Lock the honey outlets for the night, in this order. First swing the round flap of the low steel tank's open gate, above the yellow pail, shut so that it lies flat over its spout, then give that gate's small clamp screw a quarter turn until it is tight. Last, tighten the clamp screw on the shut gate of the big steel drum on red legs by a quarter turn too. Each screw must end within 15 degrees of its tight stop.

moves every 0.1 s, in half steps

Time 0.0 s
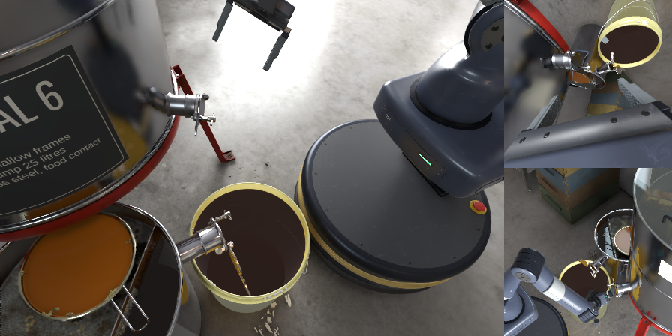C555 R495598386457567439589544485110e562489395

R500500500500500500460
R503504495509496502460
R508510490521490503460
R509514485530486505460
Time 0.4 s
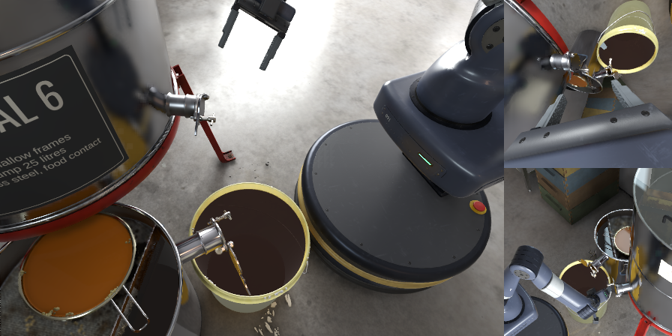C555 R496599384459572444588546494083e563488393

R508518483534484506460
R511524479541478508460
R513528476550472510460
R514530474554466511460
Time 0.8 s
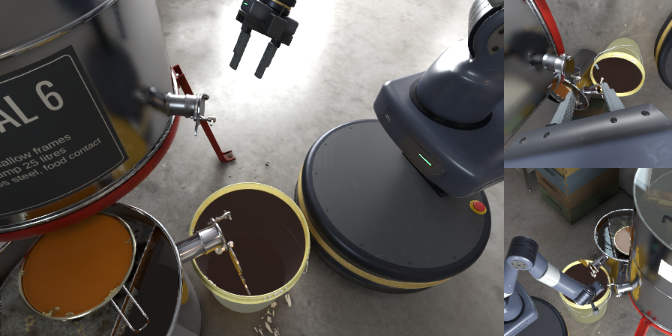C555 R498605379462585464583549527047e565485385

R513530470555460513460
R513530468555456513460
R512532466553452513466
R512532464550450512500
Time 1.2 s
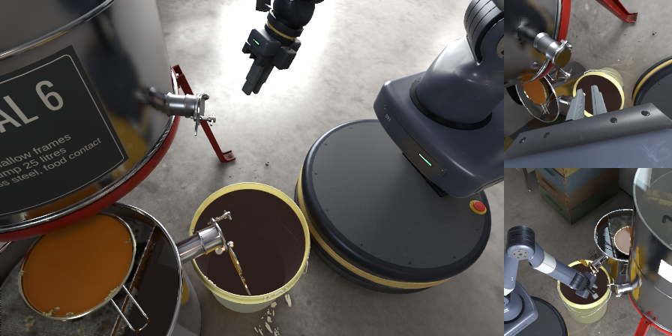C555 R501612372461591487562536570011e564483375

R511534462550446512500
R511534460547442513500
R511536456545440513500
R511536452545438513500
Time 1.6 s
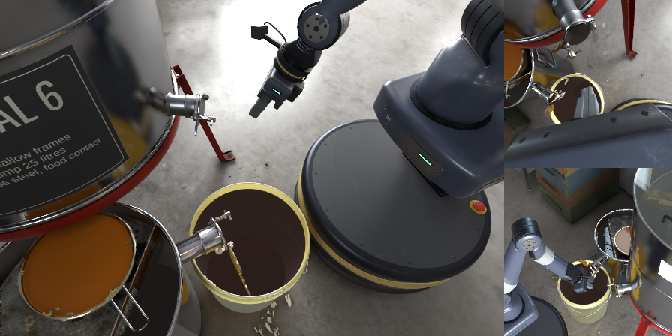C555 R503620362454589501521509597000e558486365

R510536448545434513500
R511538446540434512500
R512542441538432513500
R511544437536432512500
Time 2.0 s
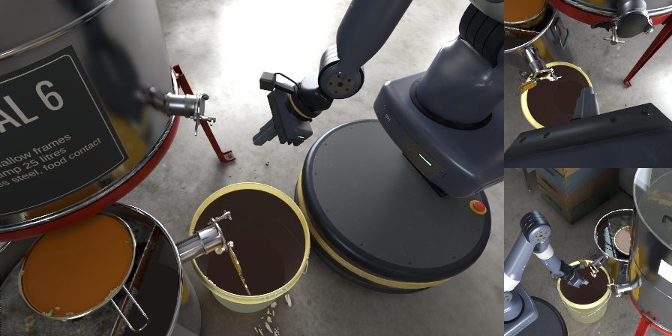C555 R506629350444583503472478593000e549495353

R510546434534432512500
R509550430534430512500
R510554425532430513500
R511554423530432513500
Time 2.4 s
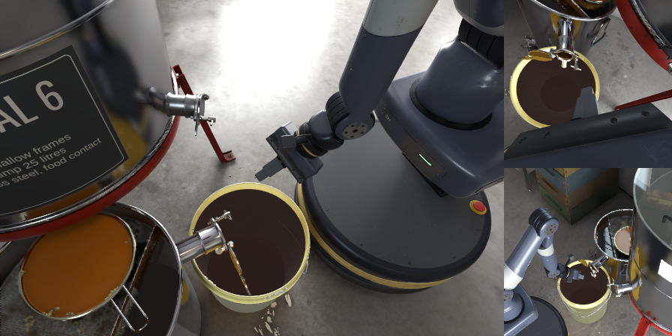C555 R508641334438578492434453558000e540508338

R512560418531430515500
R508562418529432515500
R507566416527434516500
R504566417525438516500
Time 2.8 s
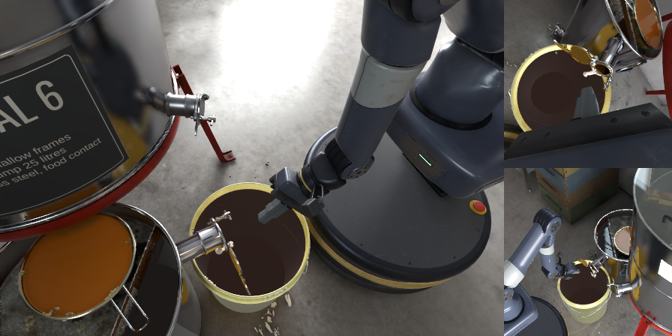C555 R510655315436574477423436508000e536526323

R498568418525442518500
R491568422524448521500
R483562432521456519500
R479552450514468515500
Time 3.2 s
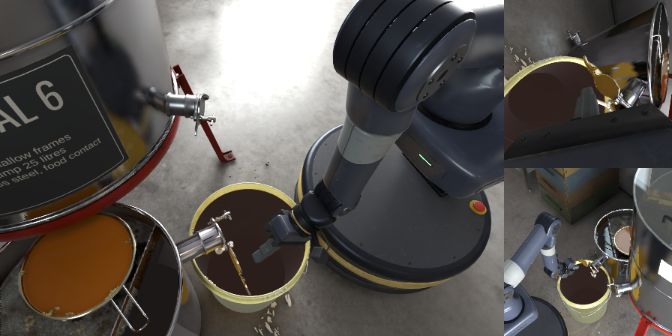C555 R508668300437570467436429472000e536543313

R478536470504486509500
R484520486500496506500
R493506496
hold
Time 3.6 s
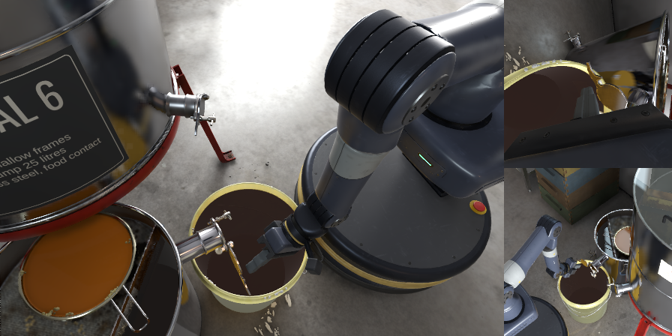C555 R505674296435567464442426467000e535550312

hold
hold
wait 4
R492508494
R484518487
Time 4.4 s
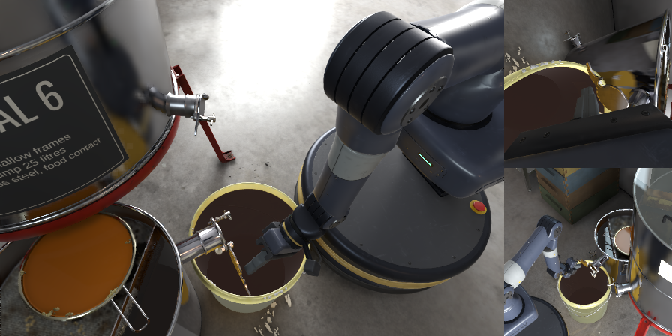C555 R504674295435567464441426467000e535550312

R479522483
R481518480
R491502480
R502478477
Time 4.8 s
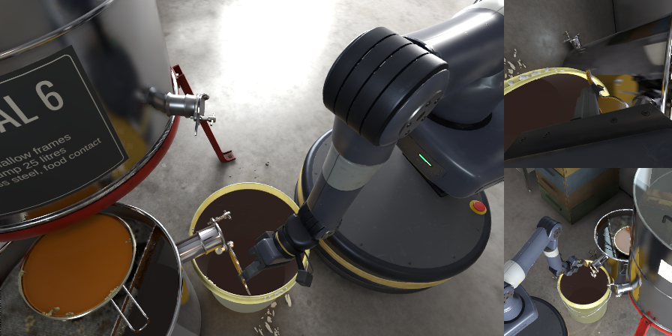C555 R501677291435568464441426467000e536553311

R510458473
R511446470
R509432471
R505420478
